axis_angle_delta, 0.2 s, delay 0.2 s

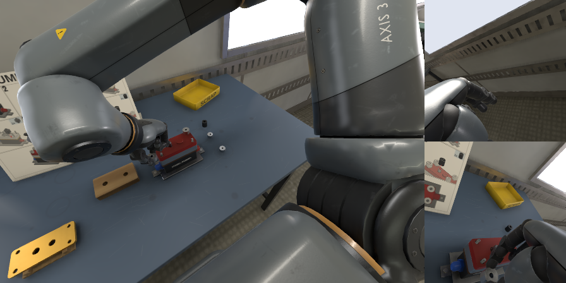R 393 -38 973, -1 1 -100, 74 -68 -1, 6, tips 16 31 123, 25 61 124, 6 45 64, -14 43 57. L 312 567 1011, 0 1 -100, -70 -71 -1, 96, tips 17 13 122, 29 -106 123, 6 -107 125, -18 -107 121. Base. Camera 117 -40 1285, 57 -35 -74, -52 -85 0

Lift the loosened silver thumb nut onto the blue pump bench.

right position: -3.9 2.4 -3.5; rotation: -0.01 0.01 -1.00 50.4; gripper: 0.0; thumb: 0.5 2.3 -0.8; index: -0.2 -2.2 -1.0; middle: 0.0 0.0 0.0; ring: 0.0 0.0 0.0
left position: 0.0 -0.1 0.1
base: 0.0 0.0 0.0
